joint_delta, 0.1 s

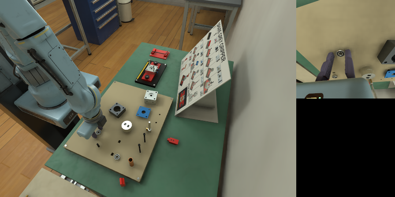R joints 22 26 10 138 -22 20 -2, 391 -81 17, 0 -1 -100, 0 100 -1, 30. Torso joints 522. Base. Camera 712 -303 602, -26 58 -77, 92 38 -2

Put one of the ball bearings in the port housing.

R501500500500499500498500 B500500500
